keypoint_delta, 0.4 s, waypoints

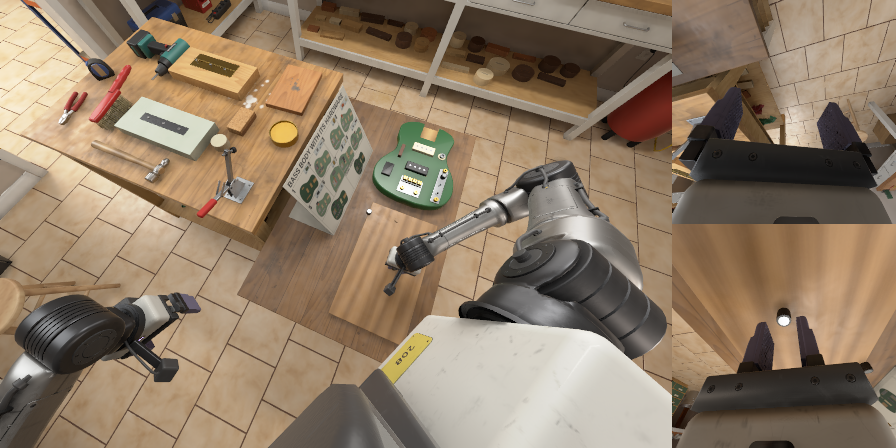R 204 745 126, 0 100 0, -92 0 39, 31. L -338 494 -31, 0 100 0, -75 0 -66, 94. Base. Camera 809, 0 94 34, 100 0 0

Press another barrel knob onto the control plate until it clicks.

R499534500 B500500500
